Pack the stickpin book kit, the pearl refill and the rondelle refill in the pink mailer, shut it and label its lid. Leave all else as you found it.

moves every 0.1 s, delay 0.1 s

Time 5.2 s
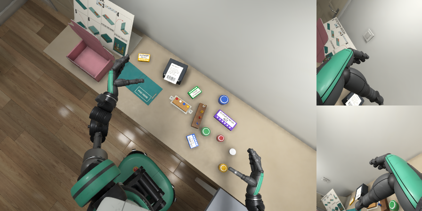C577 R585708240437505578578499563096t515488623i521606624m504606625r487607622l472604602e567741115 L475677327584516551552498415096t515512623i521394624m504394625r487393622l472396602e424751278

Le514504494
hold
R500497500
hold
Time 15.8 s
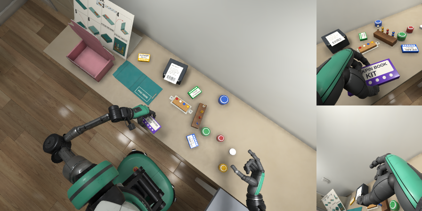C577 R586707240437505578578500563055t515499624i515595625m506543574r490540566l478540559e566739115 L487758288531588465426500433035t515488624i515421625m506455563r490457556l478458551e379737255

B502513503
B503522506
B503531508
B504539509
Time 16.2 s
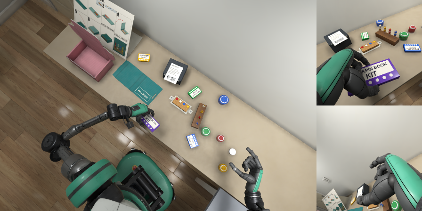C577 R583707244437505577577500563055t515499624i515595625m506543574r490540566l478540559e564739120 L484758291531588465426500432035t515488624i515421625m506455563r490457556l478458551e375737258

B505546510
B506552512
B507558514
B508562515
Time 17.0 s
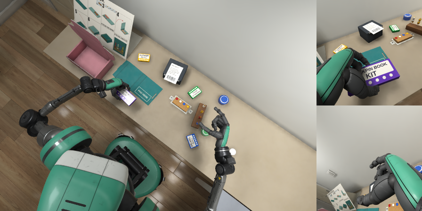C577 R551707288431505573573500569055t515499624i515595625m506543574r490540566l478540559e541739163 L449758328534588467431500427035t515488624i515421625m506455563r490457556l478458551e343737287

B508571517
L500500500 B508570516
B508567516
B507564515
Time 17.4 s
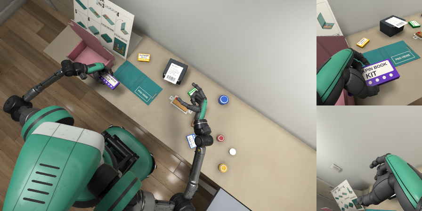C577 R528707316428505569569500572055t515499624i515595625m506543574r490540566l478540559e524739190 L425758351536588469435500424035t515488624i515421625m506455563r490457556l478458551e321737304

B506559514
B506554513
B506547512
B505541510
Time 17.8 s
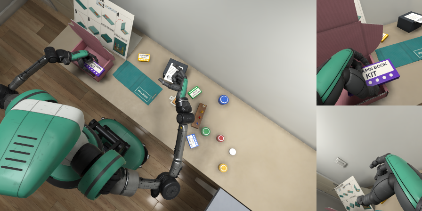C577 R508707338425505566566500575055t515499624i515595625m506543574r490540566l478540559e509739212 L403758369537588470438500422035t515488624i515421625m506455563r490457556l478458551e301737318

B504533508
B503525506
B502516504
B501508502
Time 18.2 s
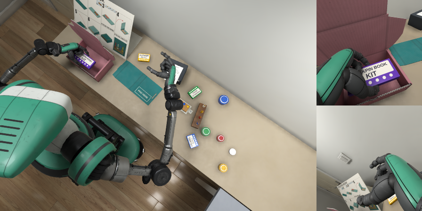C577 R495707351424505564565500576055t515499624i515595625m506543574r490540566l478540559e500739225 L390758379538588471440500420035t515488624i515421625m506455563r490457556l478458551e290737326

hold
hold
hold
hold
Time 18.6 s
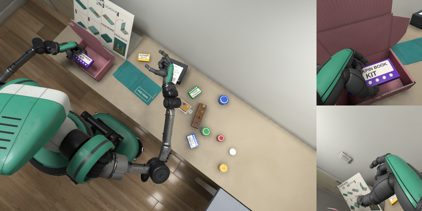C577 R494707352424505564564500577055t515499624i515595625m506543574r490540566l478540559e499739226 L389758380538588472440500420035t515488624i515421625m506455563r490457556l478458551e288737327

hold
L508506508
L516513514
L516524515
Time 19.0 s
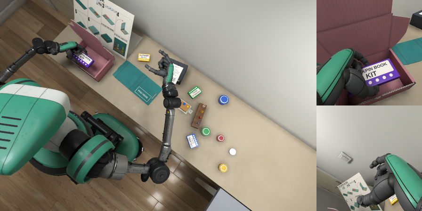C577 R494707352423505564564500577055t515499624i515595625m506543574r490540566l478540559e499739226 L389759381538588472440500420035t515488624i515421625m506455563r490457556l478458551e288736328

L511534510
L505541505
L503542502
L501537501
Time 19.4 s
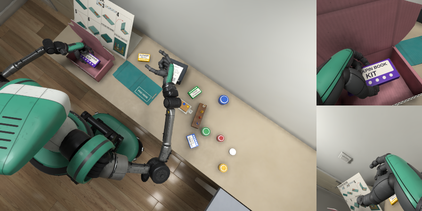C577 R494707352424505564564500577055t515499624i515595625m506543574r490540566l478540559e499739226 L394771385537588471440499420035t515488624i515421625m506455563r490457556l478458551e290735334

L501530501e502504499
L500522501
L500516500
L500508499
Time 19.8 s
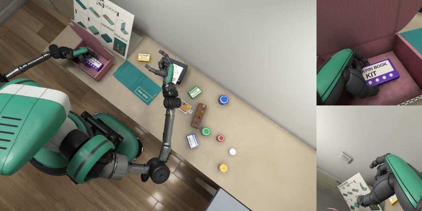C577 R494707352424505564564500577055t515499624i515595625m506543574r490540566l478540559e499739226 L395784386538588471440500420035t515488624i515421625m506455563r490457556l478458551e291737333

hold
Lt499486499
L500503500
hold
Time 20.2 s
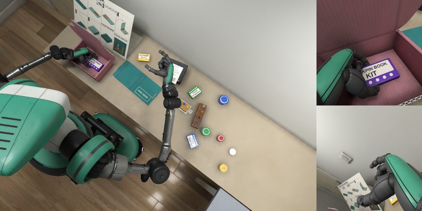C577 R494707352424505564564500577055t515499624i515595625m506543574r490540566l478540559e499739226 L395785386538588472440500420035t516488624i515421625m506455563r490457556l478458551e291738333

R503504495499501499500 Lt499493500i501507500
R508511485497502498500 L500502500t500499500i500499500
R516520474494504496500 L500501499t500501500
R521527465492505494500 L500500499t499502500i499498500
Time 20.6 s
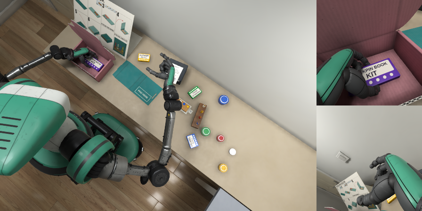C577 R496710348425508566566501575055t515499624i515595625m506543574r490540566l478540559e498739223 L395785386538588472440500420036t517489624i515420625m506455563r490457556l478458551e291738333

R523530460490506493500 L499493499t499502500
R523532458490505493500 L499483500t500503500i500498500
R523532458490505493500 L499468499t499507500i500492500m500501504r500502504l500501503
R523533458490505494500 L499455498t499507500i500491500m500502507
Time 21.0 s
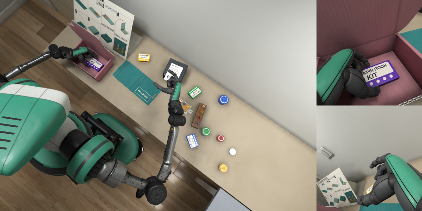C577 R506723333432523569572504570055t515499624i515595625m506543574r490540566l478540559e496732206 L395781386538588472440500420040t516492624i515418625m506456563r490457556l478458551e291737333

R524532457490506494500 L498445497i500493500m500501509r500502507l501502506
R524532457490506493500 L499442496r500500504
R525531456490506493500 L500442494m500499504r500500504l500500503
R525530456489506493500 L501442492m500499502r500500502l500500502
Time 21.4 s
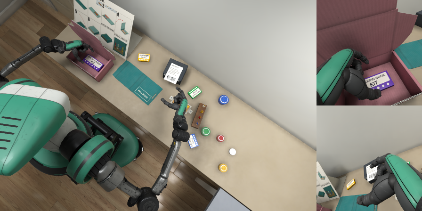C577 R515736316440539570578506563055t515499624i515595625m506543574r490540566l478540559e487733194 L394760385538588472440500420050t515498624i515409625m506457572r490459563l479461557e290734334

R526529455489507493500 L503442490m500500502r500500502l500500502
R526527455489507493500 L506442488m500500501
R526526454489507493500 L510443488r500501501e502470525
R526525454489506493500 L516444488r500501501e502457528
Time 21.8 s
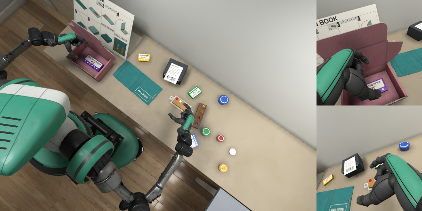C577 R526747299451554569584507554055t515499624i515595625m506543574r490540566l478540559e477736188 L396737381538588472440500420050t515498624i515409625m506457574r490459565l478461559e291729341

R527524453488506492500 L523448488
R527522453488507492500 L531451489
R527521453488507493500 L540459490
R527520453489507493500 L547467493
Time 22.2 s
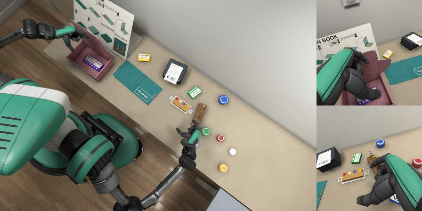C577 R537757280464569563589505545055t515499624i515595625m506543574r490540566l478540559e470737183 L406716376537589472440500420050t515498624i515409625m506457574r490460566l478461559e293707352

R527519453489507492500 L553479497e535419511
R527519453488507492500 L557491502
R524522460489506493500 L557505508
R519528471491505494500 L554515516
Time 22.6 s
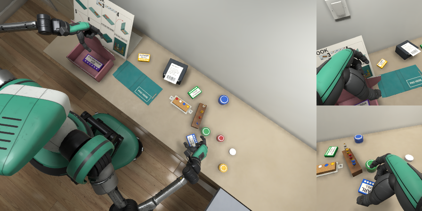C577 R548766261477581554593502536055t515499624i515595625m506543574r490540566l478540559e466737180 L427709375537589472440499420050t515498624i515409625m506457574r490460566l478461559e306673357

R511531485493504496500 L548525523
R503527499 L540532530
R498517507499501499500 L530536535
L520538540
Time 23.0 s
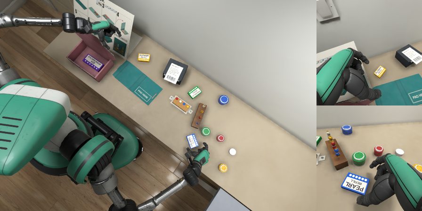C577 R552777256483586549595501532055t515499624i515595625m506543574r490540566l478540559e465737180 L446719384537588471440499420050t515498624i515409625m506457574r490460566l478461559e327663362

R498501502 L511535537
L505527529
L502516517
R500500499 L501507508
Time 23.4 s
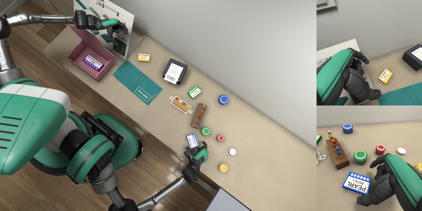C577 R552778257484586549595500532055t515499624i515595625m506543574r490540566l478540559e465738180 L450731396537588471440499420050t515498624i515409625m506457574r490460566l478461559e337668368

hold
hold
hold
R497505505t500506500i500494500
R494511509t500511500i500488500
